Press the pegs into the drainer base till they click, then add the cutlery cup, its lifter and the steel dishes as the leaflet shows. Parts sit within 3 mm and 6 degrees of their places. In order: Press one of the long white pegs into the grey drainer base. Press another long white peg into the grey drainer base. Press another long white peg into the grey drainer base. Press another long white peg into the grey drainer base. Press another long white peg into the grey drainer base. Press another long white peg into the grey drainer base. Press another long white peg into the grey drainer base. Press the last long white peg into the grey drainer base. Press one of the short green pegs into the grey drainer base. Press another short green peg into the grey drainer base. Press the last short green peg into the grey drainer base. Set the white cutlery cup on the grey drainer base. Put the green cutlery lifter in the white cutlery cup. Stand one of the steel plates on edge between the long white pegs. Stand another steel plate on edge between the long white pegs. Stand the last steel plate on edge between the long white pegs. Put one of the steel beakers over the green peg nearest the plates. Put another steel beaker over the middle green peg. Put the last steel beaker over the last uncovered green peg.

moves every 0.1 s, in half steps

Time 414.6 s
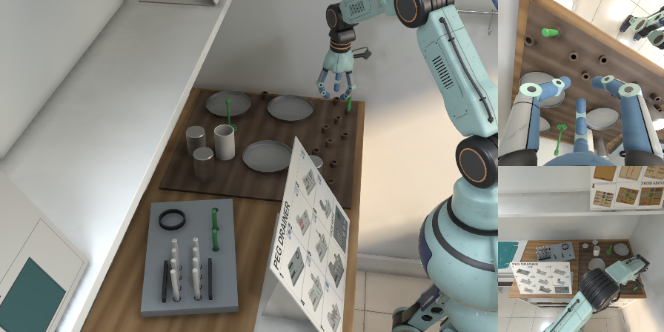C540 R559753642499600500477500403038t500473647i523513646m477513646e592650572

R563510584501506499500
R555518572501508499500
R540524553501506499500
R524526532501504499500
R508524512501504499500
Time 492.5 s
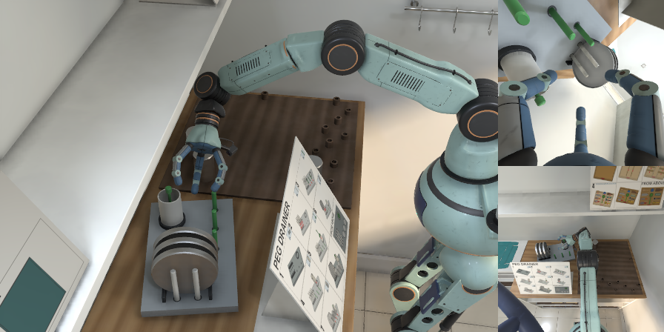C540 R461747531485560421515422439082t500451646i543524647m458524647e549676569

R501504564533516486500
R501504564532516488500
R501506564532516488500
R499506565535516488500
R499508562535516488500
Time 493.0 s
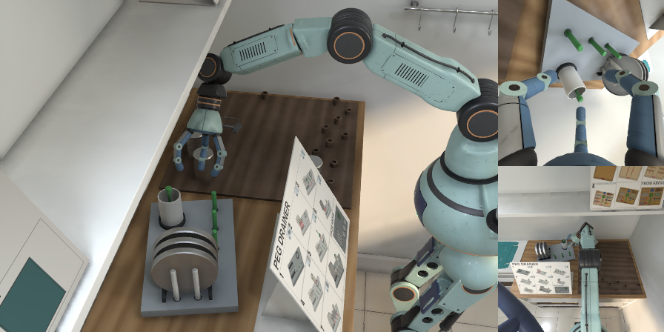C540 R461750550483582446495444417082t500451646i543524647m458524647e553670571

R499508562532514488500
R499508562532516488500
R499512562533516486500
R500514559533516486500
R500518559533516486500
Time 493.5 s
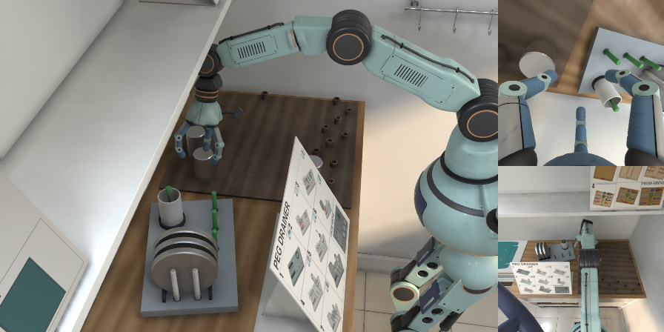C540 R461753568488596475476473407082t500451646i543524647m458524647e552672570

R498518558532514488500
R499516549528512489500
R501516540523512493500
R500518524516508494500
R501518513510504496500
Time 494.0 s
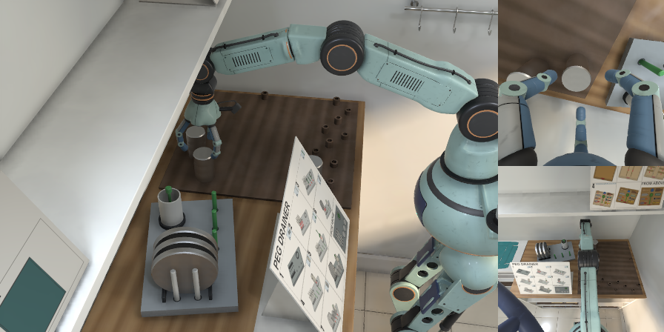C540 R461757581495600499465497407082t500451646i543524647m458524647e548679570

R500512506
hold
hold
R500512503t500504500i496498500m504498500
R500526506t500508499i490494498m510494498
